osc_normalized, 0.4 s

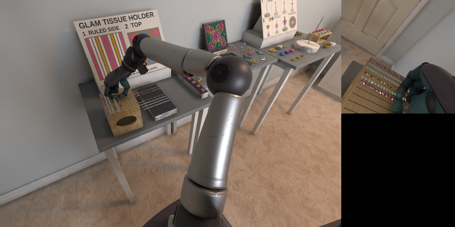R 573 6 134, 2 10 -99, 20 97 10, 0, tips 18 38 106, 19 55 108, 6 43 70, -10 40 63, -21 39 57. Base. Camera 11 109 579, 59 -38 -71, -54 -84 0

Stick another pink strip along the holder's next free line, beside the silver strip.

[0.002, 0.017, -0.017, 0.000, 0.001, 0.057, 1.00, 0.000, 0.000, 0.000, 0.000, 0.000, 0.000, 0.000, 0.000, 0.000, 0.000, 0.000, 0.000, 0.000, 0.000, 0.000, 0.000, 0.000, 0.000]
